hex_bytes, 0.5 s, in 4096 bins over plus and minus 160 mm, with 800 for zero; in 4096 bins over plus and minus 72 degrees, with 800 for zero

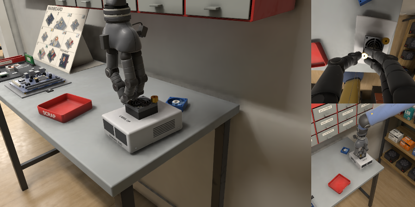R -89 264 623, 0 100 1, 69 1 -73, 5, tips 0 -15 179, 15 13 180, -15 13 179. Base. Camera 1140, -2 43 90, 100 5 0

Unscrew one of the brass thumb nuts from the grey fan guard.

7EA8128028018082ADFFF8007AD7FC80083E7F9800800800800800800
